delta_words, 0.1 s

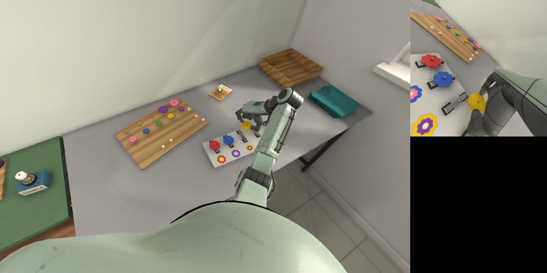R 205 690 569, -1 100 -1, -72 0 69, 26, tips 22 25 130, 22 85 131, 8 55 76, -13 51 68. Base. Head 24 54. Camera 740, 0 81 59, 100 0 0

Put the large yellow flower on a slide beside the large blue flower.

R left 10 down 2 near 19 tipnear 2 tipleft 2 close 15t500506498i501492498m500500500r500500500 B500500500
